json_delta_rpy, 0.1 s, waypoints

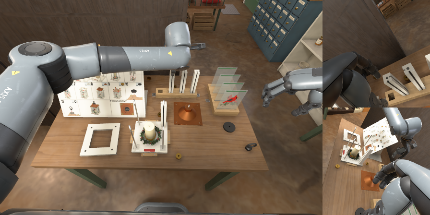R 385 -331 1168, 0 1 -100, 50 86 0, 56, tips 17 10 123, 27 83 125, 6 83 125, -13 40 67. L 672 -34 1069, -1 1 -100, -98 -22 1, 28, tips 17 -16 123, 26 -77 125, 6 -43 75, -13 -40 66. Base. Head 1 53. Camera 124 1 1497, 60 1 -80, 2 -100 0

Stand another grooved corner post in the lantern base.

{"right": {"position": {"x": 0.2, "y": 0.4, "z": -0.3}, "rotation": {"roll": -0.2, "pitch": 0.1, "yaw": -0.4}, "grip": 0.60, "thumb": {"thumb_x": 0.0, "thumb_y": 0.1, "thumb_z": 0.0}, "index": {"index_x": 0.1, "index_y": 0.1, "index_z": 0.0}, "ring": {"ring_x": -0.2, "ring_y": 0.0, "ring_z": -0.3}}, "left": {"position": {"x": 34.9, "y": -6.1, "z": -17.9}, "rotation": {"roll": 0.6, "pitch": -0.9, "yaw": 0.1}, "thumb": {"thumb_x": 0.1, "thumb_y": 0.2, "thumb_z": 0.0}, "index": {"index_x": 0.5, "index_y": 0.0, "index_z": 0.0}, "middle": {"middle_x": 0.0, "middle_y": 0.0, "middle_z": 0.1}, "ring": {"ring_x": 0.0, "ring_y": 0.0, "ring_z": 0.1}}, "base": {"forward": 0.1, "left": 0.0, "turn_left": 0.0}}
